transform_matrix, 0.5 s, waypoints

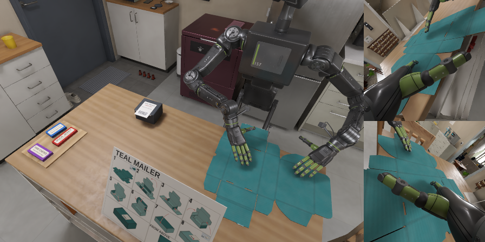R 474 17 865, -1 0 -100, 61 79 0, 96, tips 123 19 41, 27 143 97, 4 154 102, -18 145 98, -39 125 83. L 376 351 841, 5 -7 -100, -84 54 -8, 96, tips 123 -19 41, 27 -143 97, 4 -153 102, -17 -145 97, -39 -125 83. Base. Camera 1169 68 1702, -62 -32 -71, -48 87 3
right matrix: -0.791 0.611 -0.012 0.474 0.611 0.791 0.004 0.017 0.012 -0.004 -1.000 0.865; gripper: 0.096; thumb: 0.123 0.019 0.041; index: 0.027 0.143 0.097; middle: 0.004 0.154 0.102; ring: -0.018 0.145 0.098; little: -0.039 0.125 0.083
left matrix: -0.540 -0.840 0.053 0.376 -0.841 0.536 -0.072 0.351 0.031 -0.083 -0.996 0.841; gripper: 0.096; thumb: 0.123 -0.019 0.041; index: 0.027 -0.143 0.097; middle: 0.004 -0.153 0.102; ring: -0.017 -0.145 0.097; little: -0.039 -0.125 0.083
base: 0.000 0.000 0.000

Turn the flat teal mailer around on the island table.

right matrix: -0.540 0.841 -0.007 0.535 0.841 0.541 0.007 0.034 0.010 -0.002 -1.000 0.854; middle: 0.004 0.156 0.100; ring: -0.018 0.144 0.098; little: -0.039 0.124 0.084
left matrix: -0.697 -0.716 0.029 0.301 -0.710 0.684 -0.167 0.377 0.099 -0.137 -0.986 0.806; thumb: 0.124 -0.019 0.041; ring: -0.018 -0.145 0.097
